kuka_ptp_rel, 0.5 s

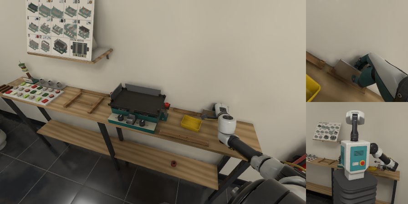R joints -13 53 74 -29 -29 98, 423 -674 53, 37 -36 -86, 61 -60 52, 16, tips 15 31 124, 24 62 125, 6 62 125, -10 40 66, -21 39 59. Torso joints 391. Base. Head -28 40. Camera 72 -46 662, 67 -36 -65, -47 -88 0

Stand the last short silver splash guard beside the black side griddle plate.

PTP_REL {A1 0.22, A2 -0.03, A3 0.27, A4 1.45, A5 -0.25, A6 -1.62}
GRIP(6.5)
SET_thumb({thumb_x -0.1, thumb_y 4.1, thumb_z 0.0})
SET_index({index_x 0.0, index_y -5.9, index_z 0.1})
SET_middle({middle_x 1.1, middle_y -5.8, middle_z -0.2})
